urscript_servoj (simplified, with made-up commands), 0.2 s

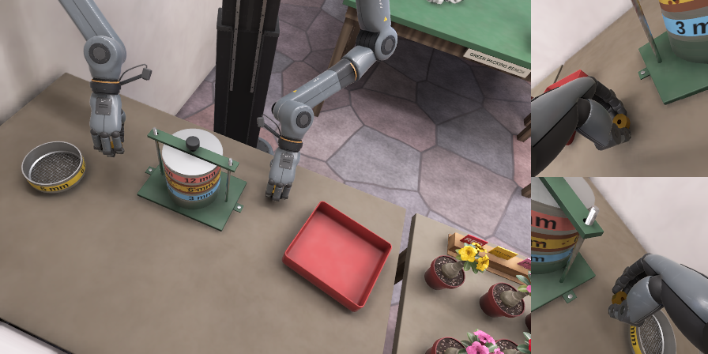R joints 9 88 -62 122 0 -35 91, 431 -322 912, -1 -1 -100, 100 1 -1, 20, tips 17 28 123, 25 62 124, 6 66 125, -14 58 121. L joints 8 33 -56 98 -7 -52 61, 474 88 817, 0 -1 -100, -99 15 0, 21, tips 16 -26 124, 25 -63 124, 6 -64 124, -14 -58 121. Torso joints 800. Base. Camera 1005 -62 1639, -56 13 -82, 2 99 14
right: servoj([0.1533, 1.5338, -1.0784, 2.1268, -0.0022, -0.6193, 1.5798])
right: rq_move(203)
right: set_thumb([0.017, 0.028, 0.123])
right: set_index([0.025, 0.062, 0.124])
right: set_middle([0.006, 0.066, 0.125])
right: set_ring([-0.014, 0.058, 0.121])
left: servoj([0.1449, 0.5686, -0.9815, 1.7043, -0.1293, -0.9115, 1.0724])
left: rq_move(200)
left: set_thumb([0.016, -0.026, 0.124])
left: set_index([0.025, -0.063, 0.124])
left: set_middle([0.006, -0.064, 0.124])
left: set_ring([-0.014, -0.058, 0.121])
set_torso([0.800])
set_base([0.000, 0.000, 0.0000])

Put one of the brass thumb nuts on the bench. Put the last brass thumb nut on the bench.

right: servoj([0.1455, 1.4386, -1.1056, 2.0216, -0.0756, -0.5997, 1.5974])
right: rq_move(244)
right: set_thumb([0.018, 0.044, 0.118])
right: set_index([0.025, 0.056, 0.122])
right: set_middle([0.006, 0.056, 0.121])
left: servoj([0.1449, 0.5682, -0.9819, 1.7027, -0.1284, -0.9109, 1.0723])
left: rq_move(239)
left: set_thumb([0.018, -0.045, 0.119])
left: set_index([0.024, -0.053, 0.122])
left: set_middle([0.006, -0.058, 0.122])
left: set_ring([-0.014, -0.059, 0.121])
set_base([0.000, 0.000, 0.0005])
